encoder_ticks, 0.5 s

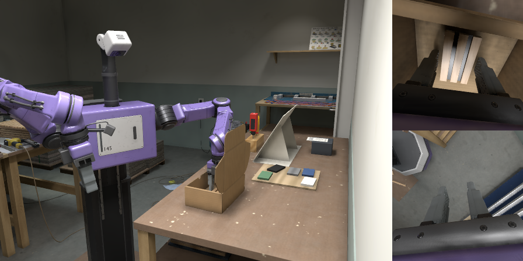R joints 143 39 38 84 110 95 -92, 554 -262 242, 1 17 -98, 100 -7 0, 34. L joints 126 79 41 127 61 90 136, 394 314 18, 0 0 -100, 90 44 0, 63. Torso joints 731. Base. Camera 1372 -485 574, -80 56 -23, 58 82 -1
3677,2489,2477,2999,3301,3132,1002,34,3485,2945,2514,3498,2739,3068,3591,63,731,0,0,2048

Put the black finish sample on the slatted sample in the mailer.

3678,2489,2476,3001,3300,3132,1002,34,3558,2968,2538,3511,2749,3173,3535,63,731,0,0,2048
